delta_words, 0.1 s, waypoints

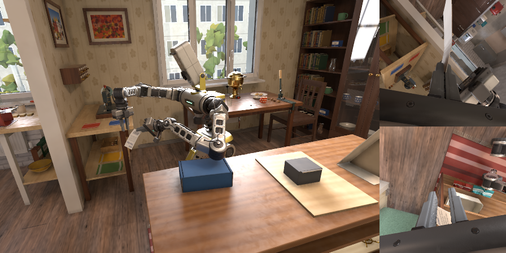R -398 445 1177, 0 100 0, 67 0 74, 20. L -309 444 1139, -90 28 34, -41 -81 -43, 0. Base. Camera 636, -1 36 93, 100 4 0

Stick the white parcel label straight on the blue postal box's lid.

R right 0 L right 0 tipaway 0 open 1 B500500511
